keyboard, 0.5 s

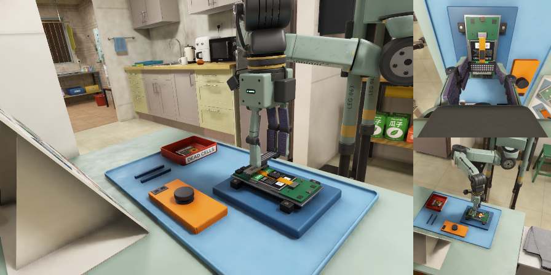R 97 193 437, 0 100 0, -75 0 -66, 56. Base. Camera 290, -3 34 94, 100 9 0

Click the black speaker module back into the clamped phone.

> d35 f23 s40 x9
